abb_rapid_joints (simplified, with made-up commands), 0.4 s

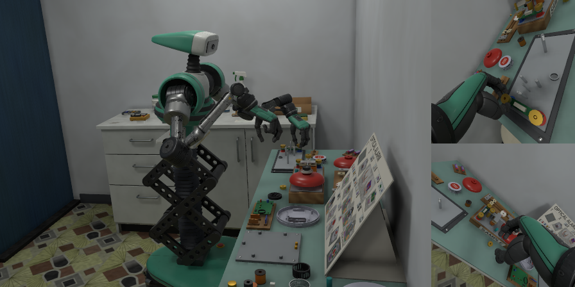R joints 14 52 22 128 59 -98 15, 430 -356 193, 0 0 -100, 100 8 0, 29, tips 15 25 124, 24 69 125, 7 70 126, -10 40 66, -22 39 60. L joints 47 33 -45 107 44 -73 14, 519 60 48, -1 -1 -100, -81 59 0, 18, tips 15 -31 124, 24 -64 126, 7 -63 125, -10 -43 56, -22 -42 51. Torso joints 238. Base. Camera 647 -1959 648, -25 93 -28, 97 24 -7
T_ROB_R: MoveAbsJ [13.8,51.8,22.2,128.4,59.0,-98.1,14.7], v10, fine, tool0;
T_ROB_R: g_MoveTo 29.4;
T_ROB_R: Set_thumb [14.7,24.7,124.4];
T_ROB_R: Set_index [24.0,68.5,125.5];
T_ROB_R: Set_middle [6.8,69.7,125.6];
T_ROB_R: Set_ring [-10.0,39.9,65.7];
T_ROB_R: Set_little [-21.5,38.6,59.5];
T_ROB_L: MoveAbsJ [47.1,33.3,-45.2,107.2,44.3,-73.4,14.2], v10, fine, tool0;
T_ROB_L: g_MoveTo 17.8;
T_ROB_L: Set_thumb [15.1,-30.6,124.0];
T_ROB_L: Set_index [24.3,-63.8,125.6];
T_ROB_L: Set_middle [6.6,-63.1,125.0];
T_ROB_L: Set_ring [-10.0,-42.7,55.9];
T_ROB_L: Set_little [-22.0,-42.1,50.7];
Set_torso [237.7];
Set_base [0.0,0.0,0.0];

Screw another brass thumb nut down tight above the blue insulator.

T_ROB_R: MoveAbsJ [13.9,51.8,22.1,128.3,59.0,-98.1,14.7], v10, fine, tool0;
T_ROB_R: g_MoveTo 29.8;
T_ROB_R: Set_thumb [14.3,24.5,124.5];
T_ROB_R: Set_index [23.9,68.3,124.7];
T_ROB_R: Set_middle [6.7,70.1,124.8];
T_ROB_R: Set_ring [-10.1,39.8,65.7];
T_ROB_R: Set_little [-21.4,39.0,59.1];
T_ROB_L: MoveAbsJ [51.4,33.6,-45.9,98.9,64.1,-71.2,-16.1], v100, fine, tool0;
T_ROB_L: g_MoveTo 2.4;
T_ROB_L: Set_thumb [16.1,-38.6,122.0];
T_ROB_L: Set_index [23.7,-59.9,124.6];
T_ROB_L: Set_middle [6.5,-60.2,124.0];
T_ROB_L: Set_ring [-10.2,-42.2,56.3];
T_ROB_L: Set_little [-21.7,-42.1,50.6];
Set_base [0.0,0.1,0.0];
